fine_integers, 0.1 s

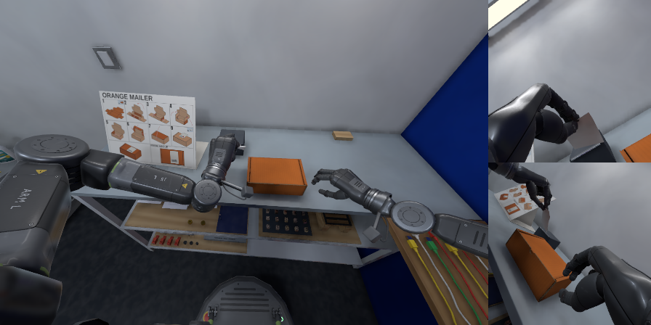R 405 -246 952, 48 34 -81, 65 49 59, 22, tips 15 28 124, 24 65 125, 6 65 125, -10 40 66, -21 39 60. L 517 38 1033, 83 -20 -52, -52 8 -85, 0, tips 15 -39 124, 24 -48 125, 6 -51 124, -10 -43 56, -22 -42 51. Base. Head 1 45. Camera 85 1 1402, 69 1 -73, 2 -100 0
40536,-24567,95248,12297,24462,7806,2173,1525,2846,12414,2364,6538,12522,612,6499,12488,-1041,3996,6624,-2137,3907,5994,51669,3846,103288,-14722,17953,-10423,0,1470,-3881,12364,2360,-4801,12494,615,-5137,12438,-968,-4311,5562,-2193,-4178,5091,0,0,0,165,7847

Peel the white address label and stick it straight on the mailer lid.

42488,-24989,96632,11092,26222,6826,1548,1519,3059,12416,2363,6225,12520,612,6186,12484,-1052,4004,6615,-2075,3880,5959,50298,-1237,103316,-14998,17724,-10593,0,1682,-5104,11925,2209,-4339,12312,564,-4589,12156,-977,-4334,5544,-2161,-4179,5091,11,-13,-4,160,7847
